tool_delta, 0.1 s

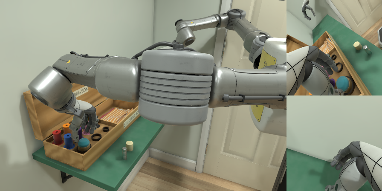R 104 331 1211, -20 98 -2, -76 -14 64, 47, tips 13 19 134, 25 82 136, 7 82 136, -12 83 132. L -185 391 588, -12 99 8, -43 2 -90, 45, tips 14 -21 134, 25 -81 135, 7 -81 136, -12 -82 132. Base. Camera 498, 1 39 92, 100 -3 0

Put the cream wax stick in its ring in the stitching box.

R500500500500500500499t500500500i500500500m500500500r500500500 L500500500500500500499t500501500i499500500m500501500r500501500 B500500500
